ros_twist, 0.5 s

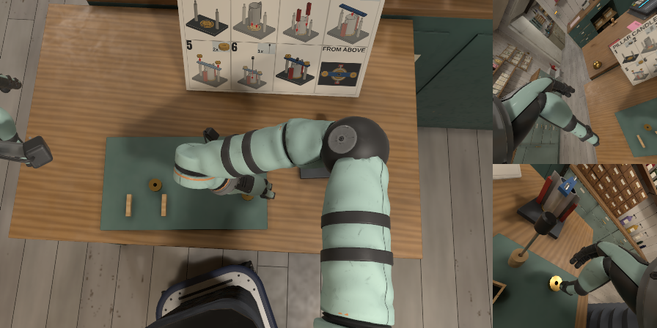R 363 -232 933, -1 -1 -100, -55 -84 1, 37, tips 13 16 104, 20 65 105, 5 66 105. L 468 31 1350, 0 0 -100, -100 0 0, 81, tips 13 10 103, 18 -89 104, 3 -90 105. Base. Camera 226 -174 1829, 21 -7 -98, -32 -95 0

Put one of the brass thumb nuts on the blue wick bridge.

right_twist: {linear: {x: -0.003, y: 0.014, z: -0.051}, angular: {x: 0.00, y: 0.00, z: 0.08}}
right_gripper: {position: 0.040}
right_thumb: {thumb_x: 0.000, thumb_y: -0.004, thumb_z: 0.000}
right_index: {index_x: 0.002, index_y: 0.001, index_z: 0.000}
right_middle: {middle_x: 0.000, middle_y: 0.000, middle_z: 0.000}
left_twist: {linear: {x: -0.001, y: -0.001, z: 0.000}, angular: {x: 0.00, y: 0.00, z: 0.00}}
left_gripper: {position: 0.081}
left_thumb: {thumb_x: 0.000, thumb_y: 0.000, thumb_z: 0.000}
left_index: {index_x: 0.000, index_y: 0.000, index_z: 0.000}
left_middle: {middle_x: 0.000, middle_y: 0.000, middle_z: 0.000}
cmd_vel: {linear: {x: 0.000, y: 0.000}, angular: {z: 0.000}}
